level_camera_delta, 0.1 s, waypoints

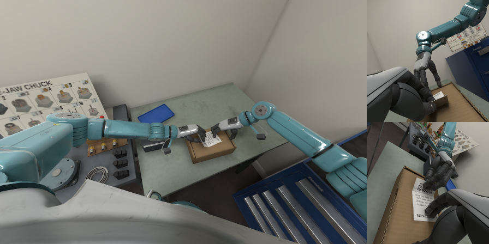R 198 529 322, 1 100 0, -97 1 22, 63, tips 15 7 125, 21 85 125, 5 85 124. L 90 522 295, 65 75 -10, -72 57 -39, 0, tips 14 -42 123, 19 -51 124, 5 -53 123. Base. Head 14 52. Camera 616, 0 79 62, 100 0 0

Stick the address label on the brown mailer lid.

R502514500499501499501t500500500i500501500m500502501 L503504497499501520500t500501500i498498500m500499500 B500500500 E499500
